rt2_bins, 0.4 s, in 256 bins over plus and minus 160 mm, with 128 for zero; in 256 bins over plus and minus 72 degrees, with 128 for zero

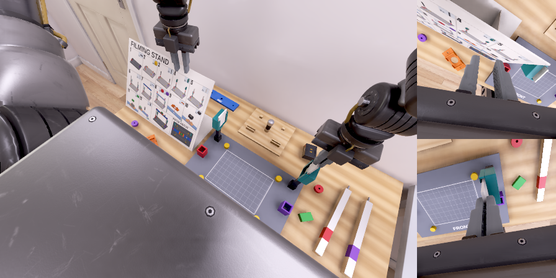R 428 -88 209, 0 0 -100, -1 -100 0, 3. L 437 389 278, 1 0 -100, 29 -96 0, 22. Base. Camera 105 40 633, 41 30 -86, 59 -81 0

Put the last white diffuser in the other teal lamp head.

0 128 128 120 128 128 128 255 128 128 128 128 128 128 205 128 128 128
